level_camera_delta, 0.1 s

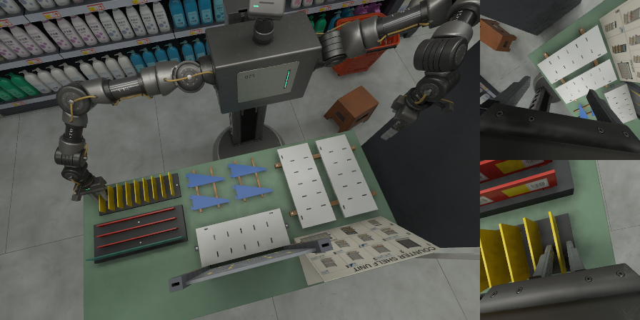R -646 1092 233, 9 93 -36, -97 0 -24, 26. L 516 731 417, 0 100 0, -52 0 -85, 110. Base. Camera 1109, -1 93 36, 100 1 0

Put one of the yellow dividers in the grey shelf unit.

R500501500500500500500 L500500500 B500500500
